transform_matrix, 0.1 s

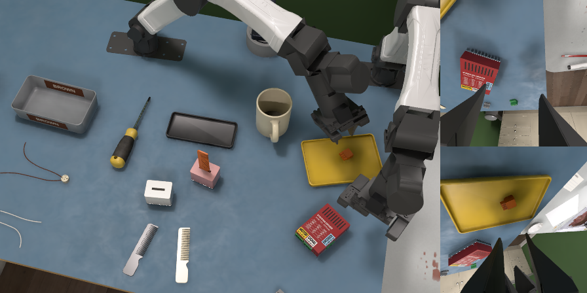R 302 201 990, 35 50 -80, -57 79 24, 34. L 478 274 991, 35 -20 -92, 49 87 0, 75. Camera 963 69 2070, -48 -10 -87, -17 99 -2
right matrix: -0.744 -0.570 0.349 0.302 -0.370 0.786 0.495 0.201 -0.557 0.239 -0.795 0.990; gripper: 0.034
left matrix: -0.797 0.495 0.347 0.478 0.454 0.869 -0.196 0.274 -0.398 0.002 -0.917 0.991; gripper: 0.075

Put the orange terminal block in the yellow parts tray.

right matrix: -0.744 -0.570 0.348 0.298 -0.371 0.787 0.493 0.194 -0.555 0.238 -0.797 1.008
